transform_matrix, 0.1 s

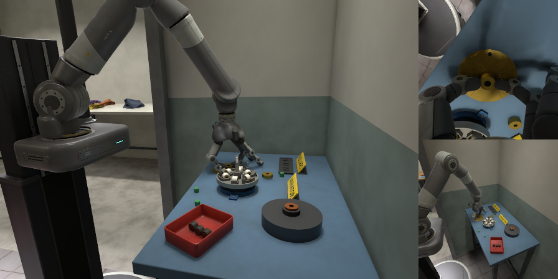R 460 316 7, 1 1 -100, 66 75 1, 23, tips 0 -25 157, 30 118 163, 0 21 159, -30 118 163. Base. Camera 781 -529 361, -41 87 -26, 91 41 -4
matrix: -0.749 0.663 0.007 0.460 0.663 0.749 0.011 0.316 0.001 0.013 -1.000 0.007; gripper: 0.023; thumb: 0.000 -0.025 0.157; index: 0.030 0.118 0.163; middle: 0.000 0.021 0.159; ring: -0.030 0.118 0.163
base: 0.000 0.000 0.000

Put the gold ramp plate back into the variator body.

matrix: -0.746 0.666 0.011 0.460 0.666 0.746 0.013 0.316 0.001 0.017 -1.000 0.018; gripper: 0.007; thumb: 0.000 -0.018 0.154; index: 0.030 0.110 0.169; middle: 0.000 0.008 0.153; ring: -0.030 0.110 0.169
